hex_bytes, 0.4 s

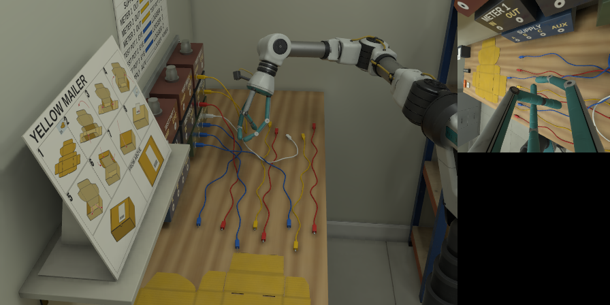R 13 857 1446, -38 79 -48, 49 61 62, 37, tips 0 53 154, 9 6 200, -9 5 200. Base. Camera 1038, -2 53 85, 100 3 0

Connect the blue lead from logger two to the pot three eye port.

61E696BEF81D5D3549CA4800800800800800800800800800800800800
